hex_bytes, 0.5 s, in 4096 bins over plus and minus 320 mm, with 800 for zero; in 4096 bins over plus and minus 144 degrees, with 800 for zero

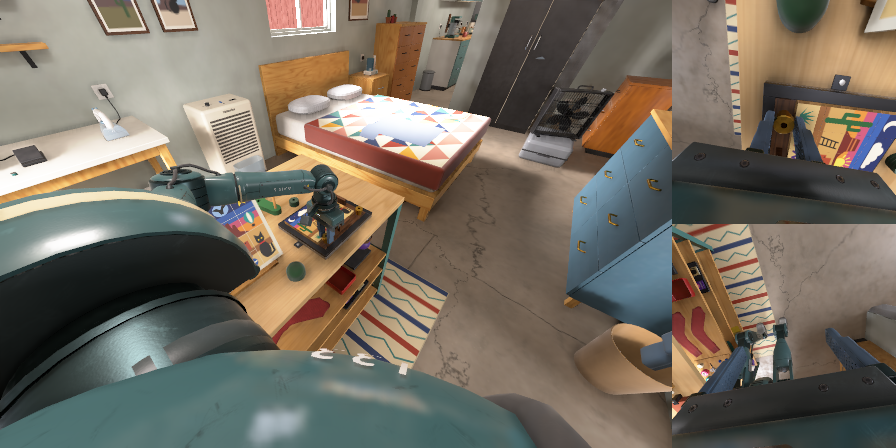R 374 255 33, 0 100 0, 77 0 -64, 110. L -31 519 484, 0 100 0, -71 0 71, 27. Base. Head 39 44. Camera 574, 0 69 72, 100 0 0

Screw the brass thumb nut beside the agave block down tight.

8008008008008008000008008008008007FD6479DF800800800800800
